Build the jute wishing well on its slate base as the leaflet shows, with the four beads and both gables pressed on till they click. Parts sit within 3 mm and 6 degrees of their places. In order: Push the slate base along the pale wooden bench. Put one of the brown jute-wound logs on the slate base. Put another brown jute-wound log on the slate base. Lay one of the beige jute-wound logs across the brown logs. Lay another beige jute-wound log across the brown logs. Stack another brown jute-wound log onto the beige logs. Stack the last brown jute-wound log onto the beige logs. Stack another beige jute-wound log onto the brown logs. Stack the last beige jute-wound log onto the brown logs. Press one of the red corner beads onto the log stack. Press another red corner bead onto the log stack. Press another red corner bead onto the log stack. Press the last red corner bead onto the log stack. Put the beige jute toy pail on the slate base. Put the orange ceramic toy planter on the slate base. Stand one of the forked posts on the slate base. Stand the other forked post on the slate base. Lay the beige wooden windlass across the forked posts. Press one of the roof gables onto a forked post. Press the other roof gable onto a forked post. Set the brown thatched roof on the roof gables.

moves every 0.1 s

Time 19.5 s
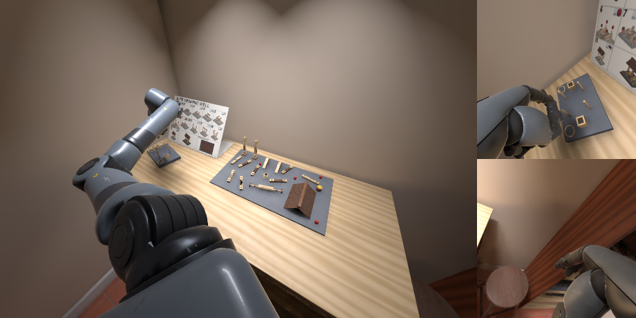C539 R636566229499600500587501550096t517487622i529606623m506607625r482607621e589563141 L406606418513599492585484449000t535422594i530390620m506460565r487464561e414573319 E560539

L501518501
L502528502
L502534501
L503535501501499500500
L502532501
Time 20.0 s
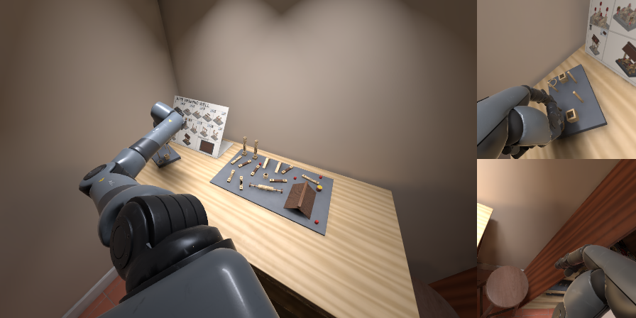C539 R636566229499600500587501550096t517487622i529606623m506607625r482607621e589563141 L407619418514599492585484449000t535423594i530390620m506460564r487463559e415578318 E560539

L502524501e502506499
L501515500e500501499
L500506500e500501499
hold
hold
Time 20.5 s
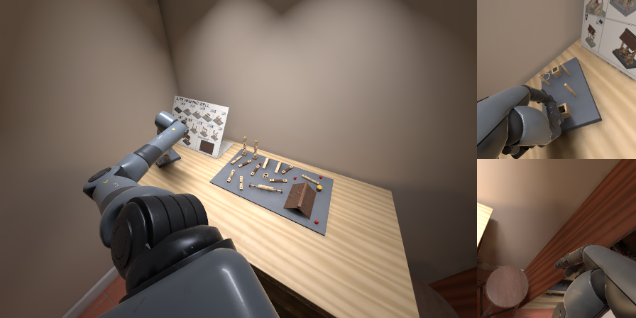C539 R636566229499600500587501550096t517487622i529606623m506607625r482607621e589563141 L408628419514599492585484450000t535423594i530390620m506460564r487463559e416580318 E560539

hold
L500501500
L500503500
L500506500
L500509500
L500510500
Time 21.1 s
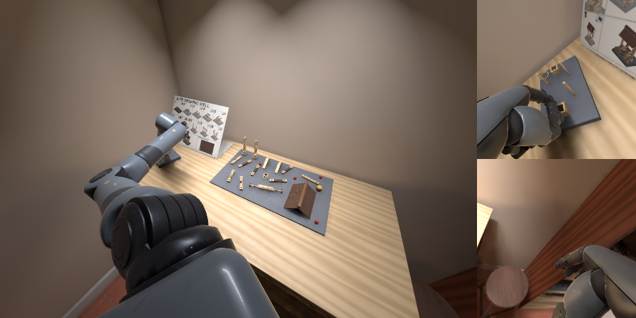C539 R636566229499600500587501550096t517487622i529606623m506607625r482607621e589563141 L408631419514599492585484450000t535423594i530390620m506460564r487463559e416581318 E560539

L500511500
L500511500
L500511500
L500510500
L500509500
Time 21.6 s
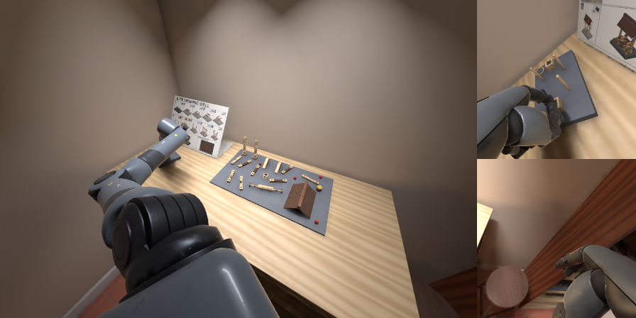C539 R636566229499600500587501550096t517487622i529606623m506607625r482607621e589563141 L408636419514599492585484450000t535423594i530389620m506460564r487463559e417583318 E560539

hold
hold
L500501500499501499500i500501500
hold
L500501500500500500500
